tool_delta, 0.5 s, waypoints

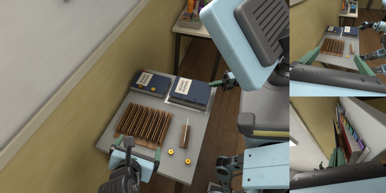R 317 830 795, -99 6 -12, 5 99 10, 2. L -52 567 300, 14 54 83, 94 20 -29, 110. Base. Camera 900, -5 75 66, 100 6 0

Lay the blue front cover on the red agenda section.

R500512502500500500498 L500500500500500500500 B500500500
